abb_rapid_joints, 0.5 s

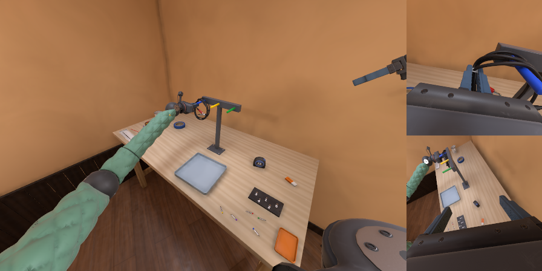R joints 68 131 -53 110 -40 60 -31, 393 -774 549, 73 26 -64, 26 -96 -9, 110. L joints 67 -3 -55 61 -100 27 -30, 1006 -364 320, 45 -88 -12, -89 -45 -4, 12. Torso joints 669. Camera 142 -45 649, 77 -33 -54, -40 -92 0
T_ROB_R: MoveAbsJ [67.9,131.1,-53.1,110.2,-40.3,60.4,-31.2], vmax, fine, tool0;
T_ROB_R: g_MoveTo 110.0;
T_ROB_L: MoveAbsJ [67.2,-3.2,-54.7,60.8,-100.5,26.6,-29.9], vmax, fine, tool0;
T_ROB_L: g_MoveTo 11.6;
Set_torso [668.7];

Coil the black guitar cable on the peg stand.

T_ROB_L: MoveAbsJ [67.3,-3.2,-54.7,60.6,-100.3,26.7,-30.0], vmax, fine, tool0;
T_ROB_L: g_MoveTo 48.8;
